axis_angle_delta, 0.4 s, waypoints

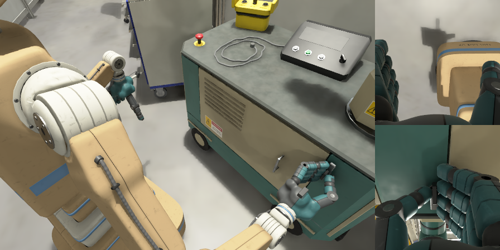R 505 -632 600, 97 -22 -1, 22 97 0, 7, tips 0 -23 180, 43 10 184, 14 10 184, -14 10 184, -43 10 184. L 389 242 519, -8 0 -100, 0 -100 0, 156, tips 0 97 180, 43 -93 183, 14 -93 183, -14 -93 183, -43 -93 183. Camera -22 -551 1303, 48 45 -75, 62 -78 -7

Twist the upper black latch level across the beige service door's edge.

right position: 0.0 0.0 -0.1; rotation: -0.97 0.23 0.00 27.6; gripper: 0.0; thumb: 0.0 2.4 -1.0; index: 0.0 -0.6 -0.4; middle: 0.0 -0.8 -0.4; ring: 0.0 -0.6 -0.4; little: 0.0 -0.6 -0.4
left position: 0.0 0.0 0.0
